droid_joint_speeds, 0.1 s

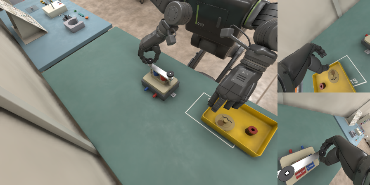R joints 137 12 -110 103 -82 99 -46, 469 -60 144, 0 0 -100, 60 -80 -1, 23, tips 14 28 124, 24 65 125, 7 65 125, -10 40 59, -21 40 54. L joints 140 64 -110 121 -98 74 -123, 482 262 167, 0 0 -100, -100 1 0, 34, tips 15 -22 125, 23 -71 126, 7 -72 126, -10 -40 66, -21 -39 59. Torso joints 176. Base. Camera 795 287 606, -31 -47 -83, -71 69 -13

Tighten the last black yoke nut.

[-0.19, -0.38, -0.15, -0.92, 0.88, 0.61, 1.31, 0.92, 0.000, 0.000, 0.000, 0.000, 0.000, 0.000, 0.000, 0.000, 0.000, 0.000, 0.000, 0.000, -0.004, 0.012, -0.012, 0.00, 0.00, 0.00, 0.00, 0.00, 0.00, 0.00, 0.64, 0.000, 0.000, 0.000, 0.000, 0.000, 0.000, 0.000, 0.000, 0.000, 0.000, 0.000, 0.000, 0.000, 0.000, 0.000, 0.000, 0.000, 0.000, 0.00]
